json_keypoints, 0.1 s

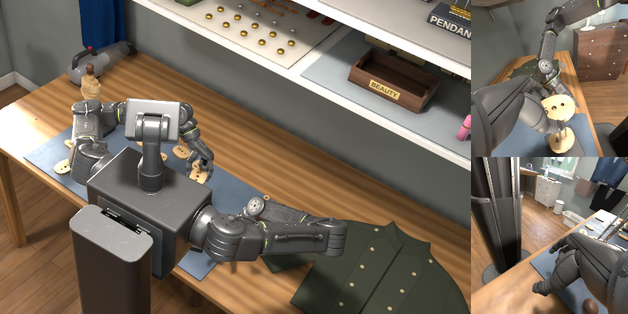R 273 -115 109, -41 -13 -90, -30 95 0, 43, tips 12 1 104, 13 77 105, 6 37 62, -8 34 55, -18 33 50. L 354 33 308, -48 -15 -87, -29 96 0, 32, tips 14 -8 105, 13 -67 105, 5 -38 53, -9 -36 47, -18 -35 43. Base. Camera -721 -552 1596, 66 29 -70, 50 -86 11
{"right": {"points": [322.5, -100.1, 217.1, 282.7, -145.5, 108.7, 263.9, -85.2, 108.7], "thumb": [12.3, 1.1, 104.3], "index": [12.8, 76.9, 105.3], "middle": [5.5, 36.9, 61.8], "ring": [-8.0, 34.0, 55.3], "little": [-18.0, 33.1, 50.2]}, "left": {"points": [411.3, 50.5, 412.1, 346.6, 57.4, 308.0, 361.7, 8.0, 308.1], "thumb": [14.3, -8.0, 104.5], "index": [12.7, -67.0, 105.3], "middle": [5.2, -37.6, 52.9], "ring": [-8.5, -36.2, 47.0], "little": [-18.4, -35.1, 42.5]}, "base": [0.0, 0.0, 0.000]}

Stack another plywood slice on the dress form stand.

{"right": {"points": [322.5, -100.0, 217.1, 282.6, -145.5, 108.7, 263.9, -85.3, 108.7], "thumb": [12.1, 1.1, 104.3], "middle": [5.5, 37.0, 61.6], "little": [-17.9, 33.2, 49.5]}, "left": {"points": [411.5, 50.4, 404.6, 349.0, 50.0, 300.5, 359.6, 15.2, 300.6], "thumb": [14.4, -26.9, 102.5], "index": [14.4, -49.5, 102.3], "middle": [5.2, -37.6, 52.8], "ring": [-9.1, -35.7, 46.7], "little": [-17.8, -34.4, 43.3]}, "base": [-0.1, 0.0, 0.000]}
